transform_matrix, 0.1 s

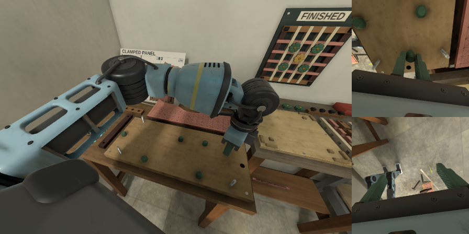R 379 -399 955, 0 0 -100, 1 -100 0, 110. L 507 -9 873, -1 1 -100, 98 -21 -1, 21. Base. Head 29 41. Camera 216 40 1226, 66 36 -66, 48 -88 0
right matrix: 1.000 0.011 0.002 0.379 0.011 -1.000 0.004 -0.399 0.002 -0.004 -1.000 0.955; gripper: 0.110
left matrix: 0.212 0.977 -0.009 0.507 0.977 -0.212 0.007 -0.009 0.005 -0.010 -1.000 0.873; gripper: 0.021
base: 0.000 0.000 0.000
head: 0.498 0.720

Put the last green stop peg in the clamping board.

right matrix: 1.000 0.011 0.002 0.379 0.011 -1.000 0.005 -0.399 0.002 -0.005 -1.000 0.955
left matrix: 0.213 0.977 -0.005 0.504 0.977 -0.213 0.003 -0.050 0.002 -0.006 -1.000 0.864; gripper: 0.000
